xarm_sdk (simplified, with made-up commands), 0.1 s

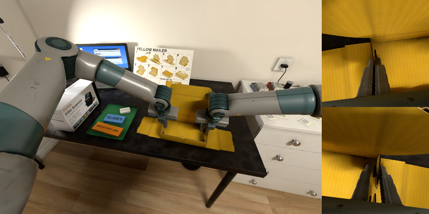R 638 -107 19, 39 -1 -92, -2 -100 0, 19. L 626 100 18, 33 0 -94, -1 -100 0, 2. Base. Head 12 40. Camera 133 17 559, 75 16 -64, 21 -98 0
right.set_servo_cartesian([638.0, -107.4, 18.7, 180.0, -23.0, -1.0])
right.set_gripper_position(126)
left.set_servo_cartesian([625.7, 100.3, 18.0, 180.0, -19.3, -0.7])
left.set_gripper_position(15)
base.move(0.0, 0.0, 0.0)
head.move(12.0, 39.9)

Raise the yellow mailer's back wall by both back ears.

right.set_servo_cartesian([632.2, -106.0, 8.0, 180.1, -21.8, -1.6])
right.set_gripper_position(41)
left.set_servo_cartesian([625.3, 101.8, -2.3, 180.2, -18.2, -0.7])
left.set_gripper_position(1)
base.move(-0.2, 0.1, 0.0)
head.move(11.9, 39.9)
